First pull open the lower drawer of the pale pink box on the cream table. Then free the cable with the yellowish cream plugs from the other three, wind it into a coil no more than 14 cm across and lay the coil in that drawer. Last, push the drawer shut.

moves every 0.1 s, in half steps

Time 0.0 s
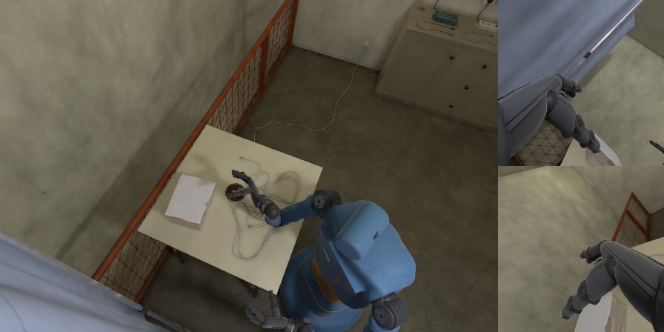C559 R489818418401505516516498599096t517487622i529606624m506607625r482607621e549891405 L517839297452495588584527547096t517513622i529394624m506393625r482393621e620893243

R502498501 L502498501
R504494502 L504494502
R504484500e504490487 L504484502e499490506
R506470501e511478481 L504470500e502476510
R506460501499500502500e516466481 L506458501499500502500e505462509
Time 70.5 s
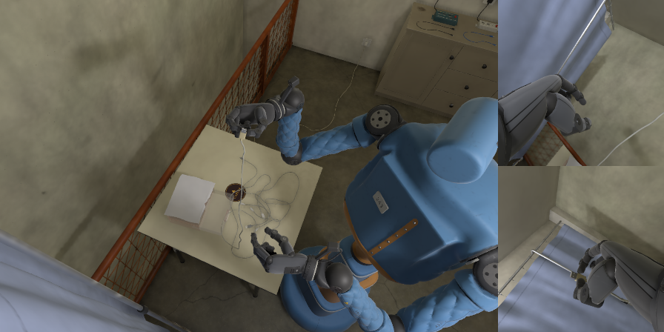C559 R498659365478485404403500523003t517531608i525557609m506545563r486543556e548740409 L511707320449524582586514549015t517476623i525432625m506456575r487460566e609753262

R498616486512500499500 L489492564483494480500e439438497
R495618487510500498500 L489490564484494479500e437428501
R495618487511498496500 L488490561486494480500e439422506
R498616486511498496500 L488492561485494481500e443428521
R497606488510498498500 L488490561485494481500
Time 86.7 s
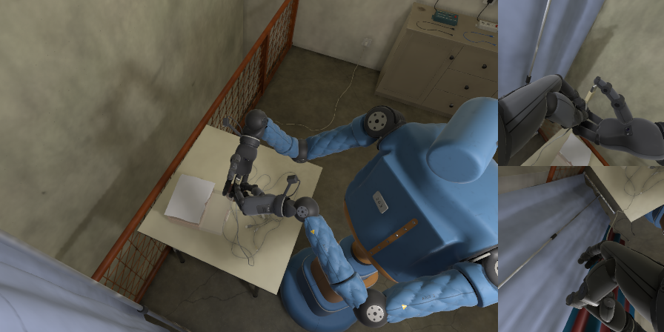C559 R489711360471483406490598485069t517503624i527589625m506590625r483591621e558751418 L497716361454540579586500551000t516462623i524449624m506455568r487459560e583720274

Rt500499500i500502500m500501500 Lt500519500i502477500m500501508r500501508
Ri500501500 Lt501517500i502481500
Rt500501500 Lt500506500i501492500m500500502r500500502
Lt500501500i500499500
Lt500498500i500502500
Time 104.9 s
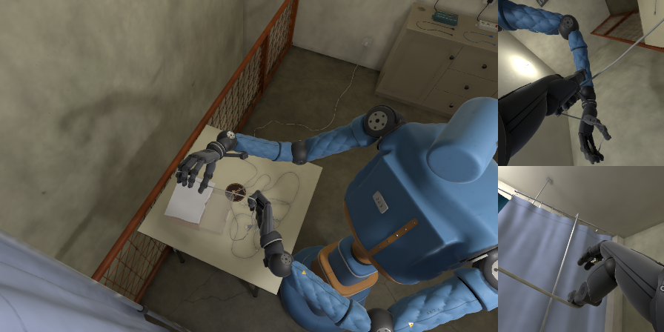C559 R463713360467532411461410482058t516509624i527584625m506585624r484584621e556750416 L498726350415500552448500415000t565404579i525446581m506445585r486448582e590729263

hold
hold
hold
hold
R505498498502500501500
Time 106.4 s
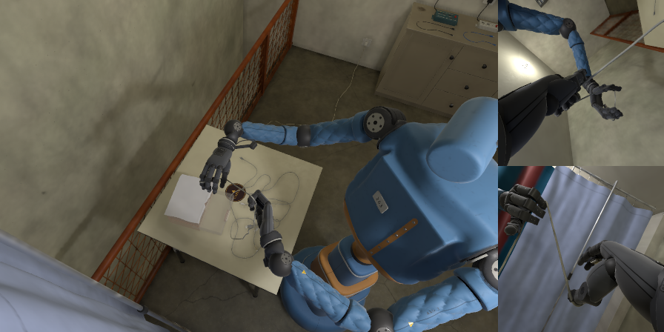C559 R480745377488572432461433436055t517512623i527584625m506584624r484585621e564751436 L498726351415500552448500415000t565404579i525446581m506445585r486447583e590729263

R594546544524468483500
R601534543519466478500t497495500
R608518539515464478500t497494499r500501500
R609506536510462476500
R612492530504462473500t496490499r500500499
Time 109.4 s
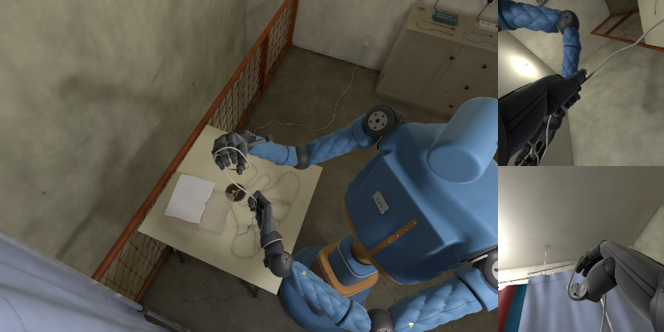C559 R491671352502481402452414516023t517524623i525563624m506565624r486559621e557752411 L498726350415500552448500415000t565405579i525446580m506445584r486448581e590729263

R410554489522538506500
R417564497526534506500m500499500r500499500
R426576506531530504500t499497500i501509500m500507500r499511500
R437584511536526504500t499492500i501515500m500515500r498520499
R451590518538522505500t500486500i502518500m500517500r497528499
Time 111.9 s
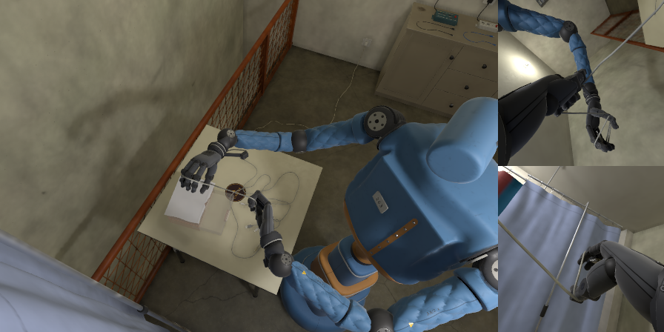C559 R464725364468546417460414468047t518521622i527586625m506584624r484584621e557748427 L498726350415500552448500415000t565405579i525446580m506445584r486448581e590729263

Ri500502500
hold
Ri500501500
Rt506477498m500500501
hold
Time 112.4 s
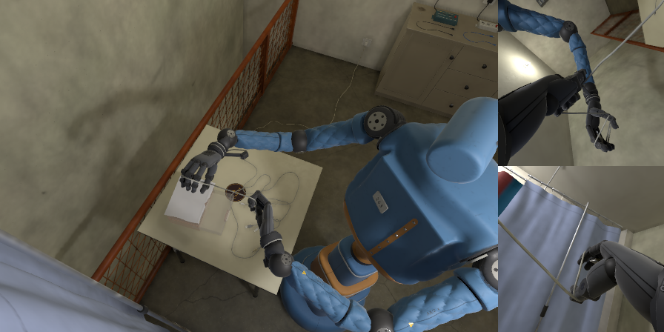C559 R464725364468546417460414468047t519521622i527585625m506584625r484584621e557748427 L498726350415500552448500415000t565405579i525446580m506445584r486448581e590729263

Ri500501499
Ri500500499
hold
Rr498522497
hold
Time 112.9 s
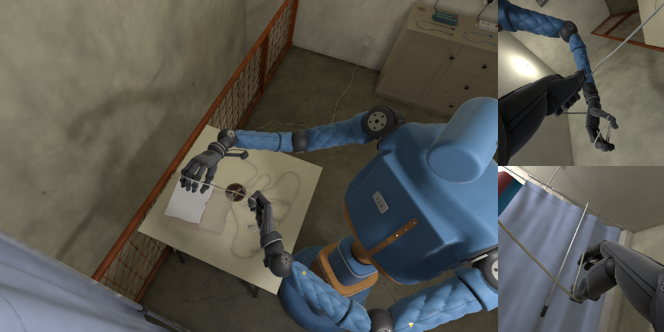C559 R464725364468546417460414468046t519521622i527583624m506584625r484585622e557748427 L498726350415500552448500415000t565405579i525446580m506445584r486448581e590729263

Ri500502501
hold
Rm500499499
hold
Rr498520496
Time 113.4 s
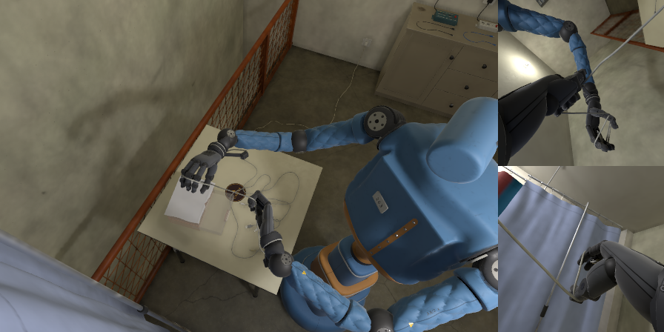C559 R464725364468546417460414468046t519521622i527585625m506583624r484585622e557748427 L498726350415500552448500415000t565405579i525446580m506445584r486448581e590729263

hold
Rm500501500
Ri500500499
Rr498520496
hold
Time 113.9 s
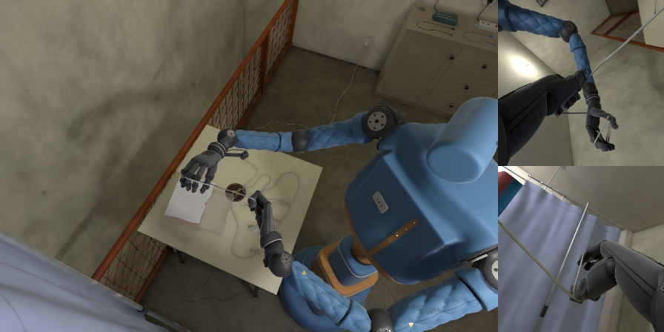C559 R464725364468546417460414468046t519521622i527583624m506584624r484584621e557748427 L498726350415500552448500415000t565405579i525446580m506445584r486448581e590729263

Rt505476499
hold
hold
Ri500502500m500501501
hold
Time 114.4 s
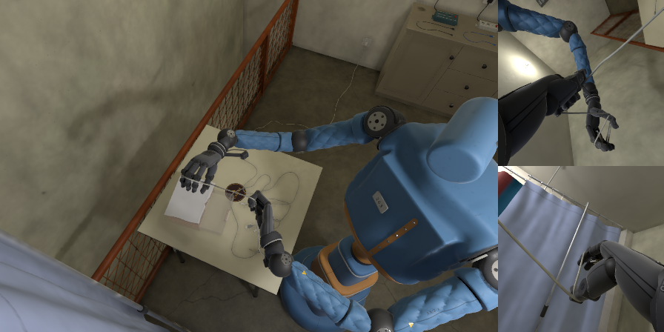C559 R464725364468546417460414468047t519520622i527583624m506584625r484584621e557748427 L498726350415500552448500415000t565405579i525446580m506445584r486448581e590729263

Ri500503501m500501501
Rm500501500r498521496
R505498498
R509508504504498500500
R513522511510496498500t504478498
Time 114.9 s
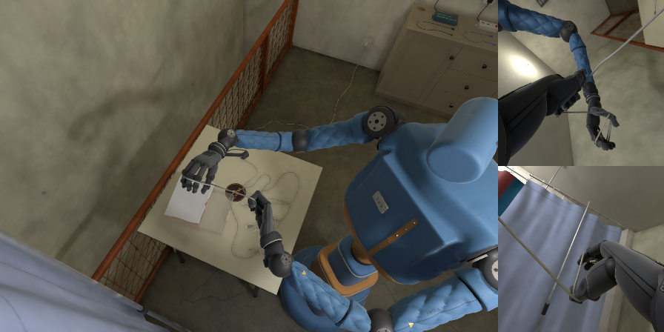C559 R465726364469548418460415465048t519520622i527585625m506585625r484583621e558748428 L498726350415500552448500415000t565405579i525446580m506445584r486448581e590729263

R520536519517494497500i500501499
R529550527524492496500
R541560538528486493500i500500499
R554566544531482491500m500500499r498522496
R572566549532476489500t501476498
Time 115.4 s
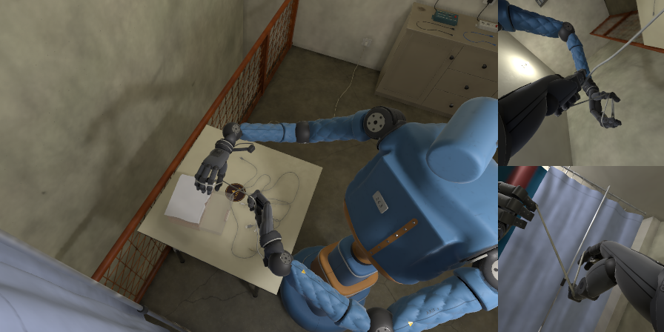C559 R476742373482568429460429443045t522522622i527584624m506584624r484583621e562748438 L498727351414501552448499414000t565405579i525446580m506445584r486447583e590729264

R585562553529470485500t499476498
R596552554527466482500
R604540551521462479500t497474498
R610524547516460477500t496473499e522478546
R612510544510460476500t496473499i500500501e524480543
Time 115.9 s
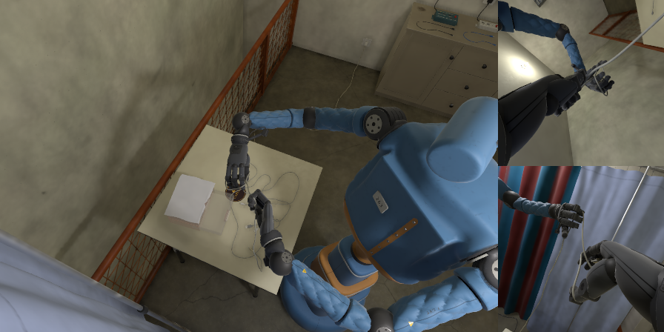C559 R501752385512581442468448420049t519519621i527585624m506585624r484588621e570744454 L498726351414500551449499414000t565405579i525446580m506445584r486447582e590729263

R614484531500460473500m500499501e522486533
R615468520494462471500r499515497e520490528
R611452514490464471500i500499500r499514498
R605438509484468470500r499513498
R595424502479472470500r499512498
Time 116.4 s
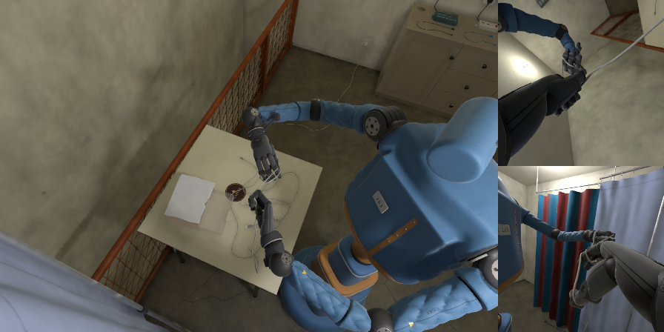C559 R533740391553567447482448416055t516513621i527586625m506585625r484589621e577741462 L499726351415500553447500415000t565405579i525446580m506445584r486447582e590729263

R588416494475474470500t503484499r499511498
R575406488470480470500t504485499i500496500r499510499
R564398482465484472500m500498500r499510499e509516491
R547392472462492473500i500497500r499510499e502536468
R532390467461496474500r499509499e495558437
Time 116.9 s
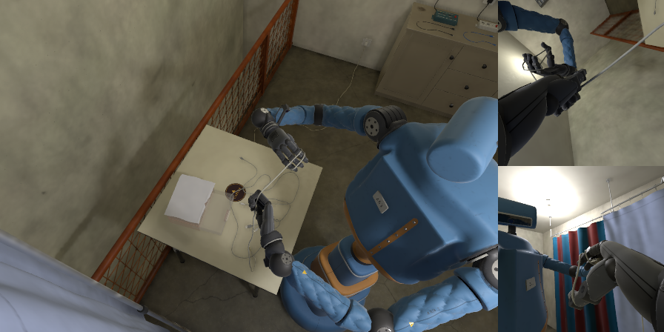C559 R549713386573534441477431432056t517511622i527583625m506584625r484587621e580746460 L499726351415500552448500415000t565405579i525446580m506445584r486448581e590729263

R514388462460504478500e485566412
R499388457459510480500t504487498m500500499r499509499e479558403
R483394452460516481500e473538413
R468398451461522483500i500501500e468520429
R453408450464528487500t503488499m500501500r499510498e464508438
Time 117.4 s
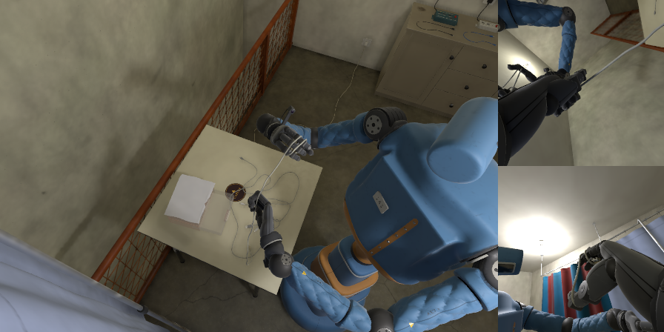C559 R544684373567498426457417464057t518510621i527583625m506583624r484584622e574758438 L498726350415500552448500415000t565405579i525446580m506445584r486448581e590729263

R441418449468532489500
R427430449473536491500i500501500m500501500
R415440450478540494500m500501500
R406456452484544497500
R399472455489546499500m500501500
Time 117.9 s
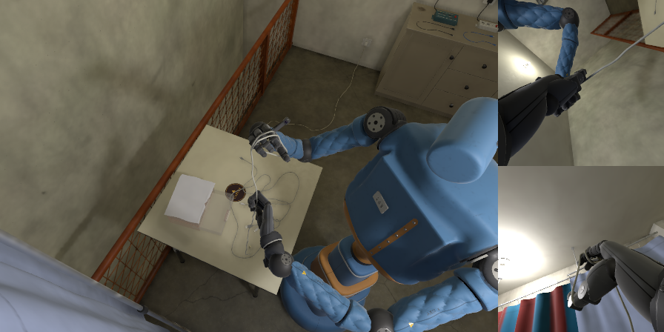C559 R520668360538477410446416499058t518509621i527584625m506584624r484583621e563756422 L498726350415500552448500415000t565405579i525446580m506445584r486448581e590729263

R395488460496546500500t502489499i500501500r499512499e470480456
R393502463501546503500e472478462
R392520471507548504500e476480468
R393536477513546504500m500501501
R401550485522542506500
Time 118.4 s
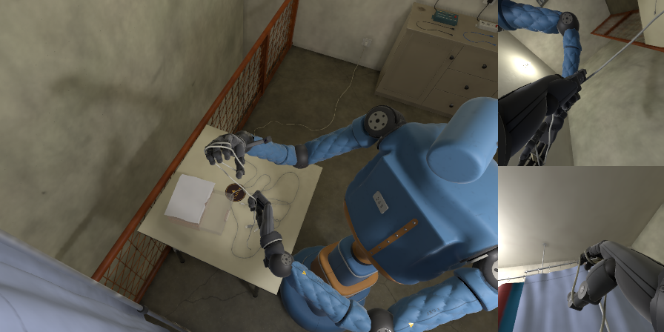C559 R489673352499483402453413516059t517508622i527584625m506585625r484584621e556751412 L498726350415500552448500415000t565405579i525446580m506445584r486448581e590729263

R408562493526538506500r499512499
R417576502530536506500t501489498
R427586509535530506500
R441592516538524505500
R455596523540520504500e498492537
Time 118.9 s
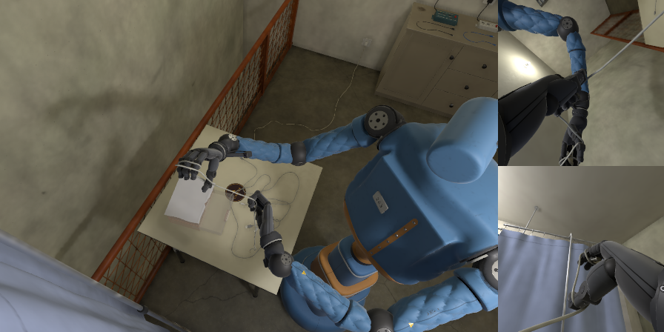C559 R468694353474508404460408503059t517509621i527584625m506585625r484584621e554748413 L498726350415500552448500415000t565405579i525446580m506445584r486448581e590729263

R472598526540514504500t502489499e500494545
R485592531539508501500m500499499e504496542
R497580530536502500500e504496538
R505566527530500499500e506494534
R510550520522498500500
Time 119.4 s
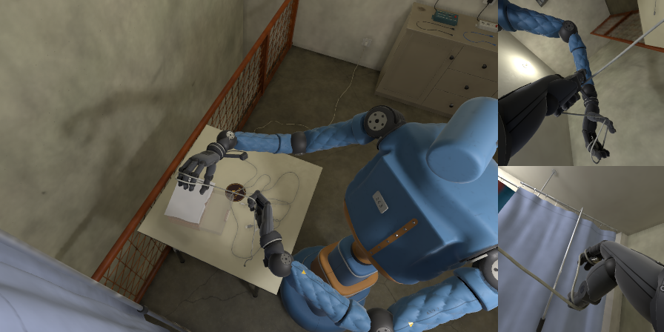C559 R463721362467541415460412473059t518509622i527584625m506584624r484584621e556748425 L498726350415500552448500415000t565405579i525446580m506445584r486448582e590729263

R513534515518496500500
R509518509t500489498i500500499
hold
Rm500501500
hold
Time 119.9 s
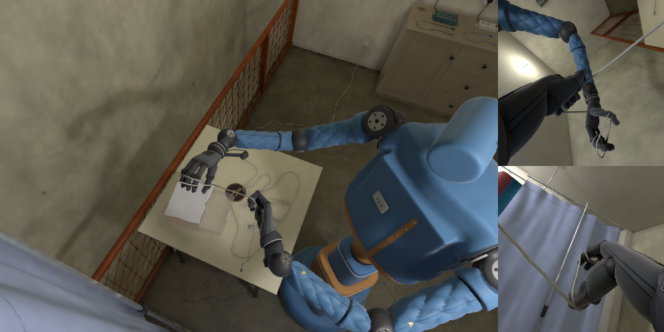C559 R464725364468546417460414468058t517509621i527584624m506584624r484584621e557748428 L498726350415500552448500415000t565405579i525446580m506445584r486448582e590729263

Rt500489499i500500501
Rr499511498
hold
hold
hold
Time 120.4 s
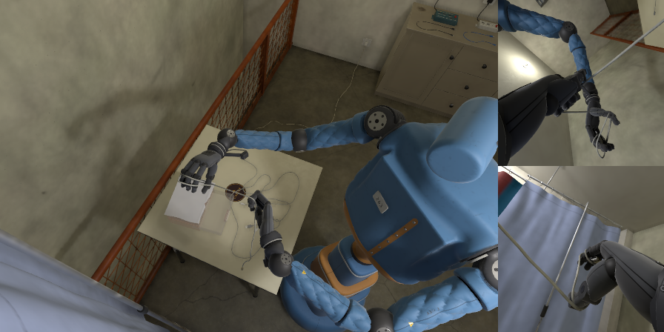C559 R464725364468546417460414468059t517509622i527584625m506584624r484584621e557748428 L498726351415500552448500415000t565405579i525446580m506445584r486448582e590729263

Rm500500501r499512499
hold
hold
hold
hold
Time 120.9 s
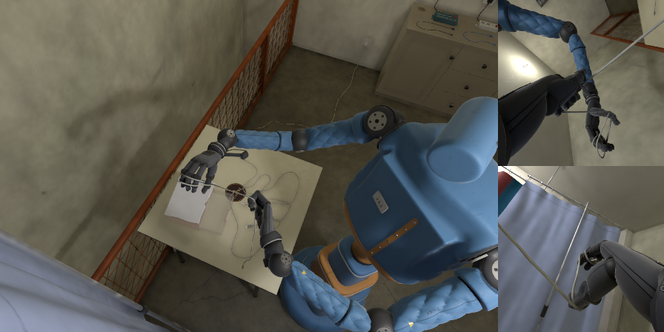C559 R464725364468546417460414468059t517509622i527584625m506584625r484584621e557748428 L498726350415500552448500415000t565405579i525446580m506445584r486448582e590729263

hold
hold
Rm500500499
Rr499511499
hold
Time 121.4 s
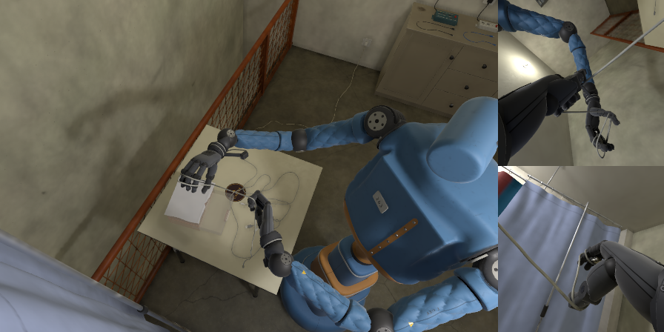C559 R464725364468546417460414468058t517509622i527584625m506584624r484585621e557748428 L498726350415500552448500415000t565405579i525446580m506445584r486448582e590729263

hold
hold
hold
hold
hold
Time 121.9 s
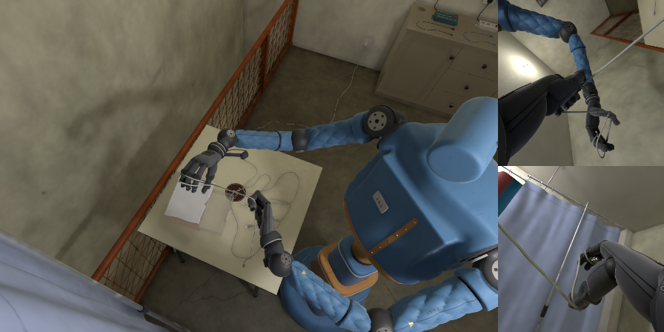C559 R464725364468546417460414468058t517509622i527584625m506584624r484585621e557748428 L498726350415500552448500415000t565405579i525446580m506445584r486448582e590729263

hold
Rr499510499
hold
hold
hold
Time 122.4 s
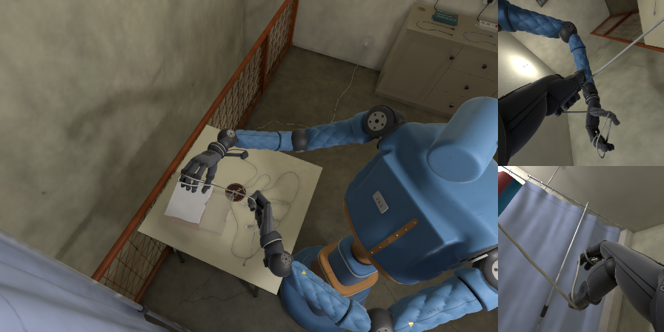C559 R464725364468546417460414468058t517509622i527584625m506584624r484584621e557748428 L498726350415500552448500415000t565405579i525446580m506445584r486448582e590729263

Rm500500501
hold
hold
hold
hold
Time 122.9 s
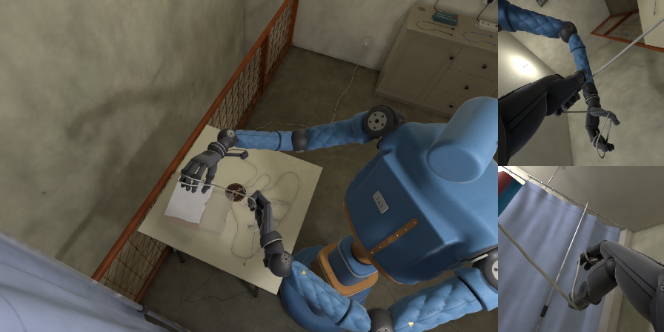C559 R464725364468546417460414468058t517509622i527584625m506584625r484584621e557748428 L498726350415500552448500415000t565405579i525446580m506445584r486448582e590729263

hold
Rm500500499
hold
Rt501489498
Rr499509499
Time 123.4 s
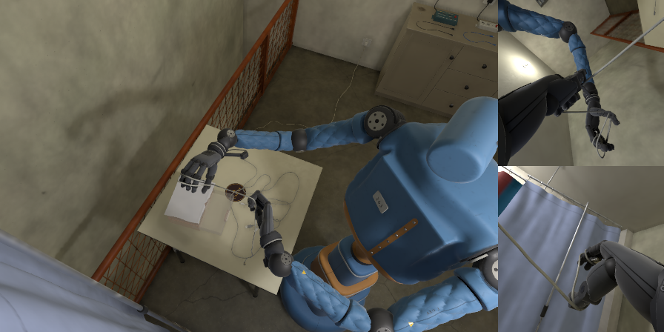C559 R464725364468546417460414468058t517509621i527584625m506584624r484584621e557748428 L498726350415500552448500415000t565405579i525446580m506445584r486448582e590729263

hold
Rt501489499i500499499
hold
R505502498502498501500
R509516500507498499500
R513534502514496498500
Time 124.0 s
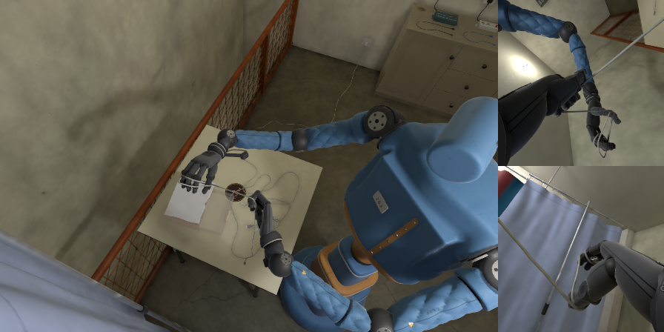C559 R464726364469547417460415466058t517509621i527583624m506584624r484584621e558748429 L498726350415500552448500415000t565405579i525446580m506445584r486448582e590729263

R517548506519492498500i500501501r499510500
R527562513522490495500
R540572524525486494500r499511499
R555570533529480492500t497488498
R570564548529476490500
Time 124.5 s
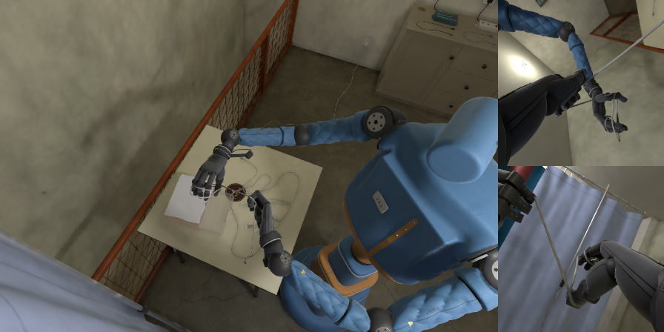C559 R473743369480566428460427445056t522512622i527584625m506584624r484584622e561748437 L498727351414501552448499414000t565405579i525446580m506445584r486447584e590729264

R582554556526472488500t494487498m500500501
R589542559523470485500t493486498e525482559
R594528557520468483500t491485498r499508499e523478558
R598516555514464480500t491484498e521480548
R602500546508462479500t493485498r499506499e519482538
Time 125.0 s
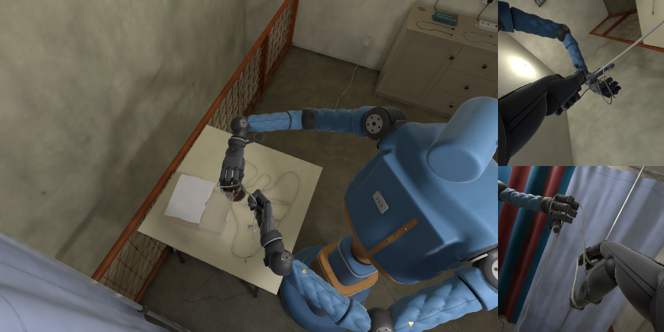C559 R498753384509581442467447422058t513510621i527584625m506585625r484586621e569744453 L498726351414500552448499414000t565405579i525446580m506445584r486448582e590729263

R601478536502464477500t499489499r499506499e516478535
R601468529499466475500t502490499m500499499
R601462521495468473500t504490499
R597454512491470473500t505491499
R593446505486472473500t505491499r499507499
